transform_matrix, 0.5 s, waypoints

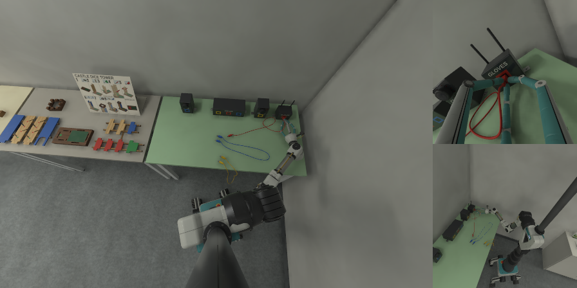R 524 -705 42, 96 -23 -17, -24 -33 -91, 10, tips 0 -10 200, 12 7 200, -5 8 199. Base. Camera 44 -26 1099, 38 -11 -92, -28 -96 0
matrix: -0.148 -0.244 0.958 0.524 -0.917 -0.329 -0.226 -0.705 0.370 -0.912 -0.175 0.042; gripper: 0.010; thumb: 0.000 -0.010 0.200; index: 0.012 0.007 0.200; middle: -0.005 0.008 0.199
base: 0.000 0.000 0.000

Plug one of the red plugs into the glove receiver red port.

matrix: -0.150 -0.240 0.959 0.525 -0.916 -0.331 -0.226 -0.703 0.372 -0.913 -0.170 0.042; gripper: 0.026; thumb: 0.000 -0.021 0.199; index: 0.015 0.009 0.199; middle: -0.020 0.008 0.199
